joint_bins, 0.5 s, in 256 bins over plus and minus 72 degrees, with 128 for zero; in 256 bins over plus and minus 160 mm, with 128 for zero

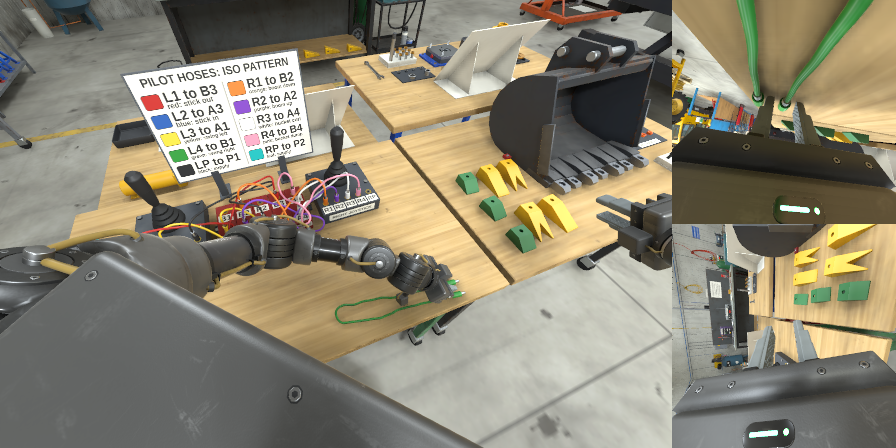R joints 79 65 -88 116 -21 -28 -20, 635 -302 306, 83 35 -44, -20 -56 -81, 27. L joints 44 9 -82 84 -16 -40 61, 526 -120 16, 48 -57 -67, 77 64 0, 27. Torso joints 804. Base. Head 25 53. Camera 117 31 692, 54 26 -80, 42 -91 0

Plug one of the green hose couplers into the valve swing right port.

128 128 128 128 128 128 128 63 128 128 128 128 128 128 128 1 128 128 128 128 128 128
